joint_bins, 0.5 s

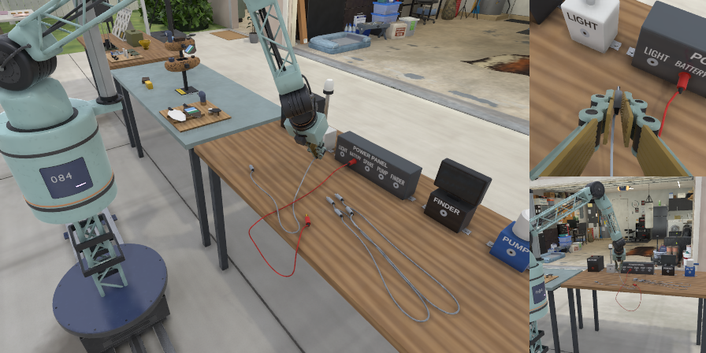R joints -54 58 101 -89 -29 40, 417 822 83, -21 54 -81, 94 33 -2, 11. Torso joints 248. Base. Camera 1209 24 742, -67 47 -57, 57 82 0

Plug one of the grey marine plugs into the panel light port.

115 134 117 199 152 120 0 128 128 128 128
